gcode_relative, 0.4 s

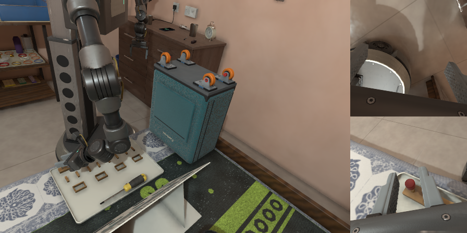R 52 -508 541, -85 6 -53, 7 100 0, 30. L 130 525 673, 0 -1 -100, 100 4 0, 110. Base. Camera 462 -1063 1217, 2 83 -55, 99 7 15

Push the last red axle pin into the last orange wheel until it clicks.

T1 G91 G1 X-0.4 Y-0.5 Z-5.8
